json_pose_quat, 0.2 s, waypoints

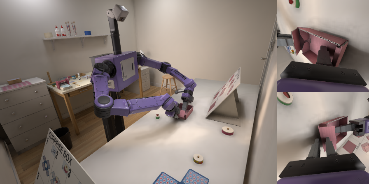R 512 -96 48, 16 64 -75, 18 73 66, 22. L 542 21 16, -9 -64 -76, 25 72 -64, 0. Camera 666 -903 552, -43 82 -37, 90 43 -9
{"right": {"position": [0.512, -0.096, 0.048], "rotation": [0.044, 0.116, 0.928, 0.351], "gripper": 0.022}, "left": {"position": [0.542, 0.021, 0.016], "rotation": [0.001, -0.133, -0.928, 0.347], "gripper": 0.000}}

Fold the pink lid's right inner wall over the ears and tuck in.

{"right": {"position": [0.517, -0.083, 0.041], "rotation": [0.049, 0.114, 0.917, 0.380], "gripper": 0.041}, "left": {"position": [0.542, 0.022, 0.009], "rotation": [0.001, -0.134, -0.930, 0.343]}}
